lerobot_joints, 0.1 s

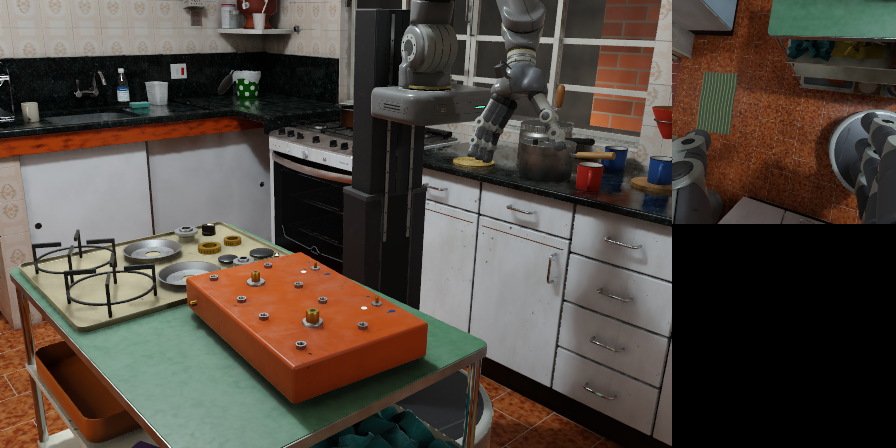R joints 6 4 6 145 -61 24 -147, 453 -75 293, 31 -28 -91, -94 -24 -25, 152, tips 0 -92 176, 30 90 178, 0 90 178, -30 90 178. Torso joints 942. Base. Camera 1368 -1123 545, -80 52 -31, 54 84 1
{"j1.pos": 6.0, "j2.pos": 3.8, "j3.pos": 6.5, "j4.pos": 145.0, "j5.pos": -60.8, "j6.pos": 23.6, "j7.pos": -146.8, "grip.pos": 100, "thumb_x.pos": 0.0, "thumb_y.pos": -92.4, "thumb_z.pos": 176.0, "index_x.pos": 30.3, "index_y.pos": 90.2, "index_z.pos": 178.2, "middle_x.pos": 0.0, "middle_y.pos": 90.2, "middle_z.pos": 178.2, "ring_x.pos": -30.3, "ring_y.pos": 90.2, "ring_z.pos": 178.2, "t1.pos": 942.1, "forward.pos": 0.0, "left.pos": 0.0, "turn_left.pos": 0.0}

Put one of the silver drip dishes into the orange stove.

{"j1.pos": 6.0, "j2.pos": 4.0, "j3.pos": 6.4, "j4.pos": 144.9, "j5.pos": -61.0, "j6.pos": 23.5, "j7.pos": -146.7, "grip.pos": 100, "thumb_x.pos": 0.0, "thumb_y.pos": -92.3, "thumb_z.pos": 176.1, "index_x.pos": 30.3, "index_y.pos": 90.1, "index_z.pos": 178.2, "middle_x.pos": 0.0, "middle_y.pos": 90.1, "middle_z.pos": 178.2, "ring_x.pos": -30.3, "ring_y.pos": 90.1, "ring_z.pos": 178.2, "t1.pos": 942.1, "forward.pos": -1.1, "left.pos": 0.0, "turn_left.pos": -0.7}
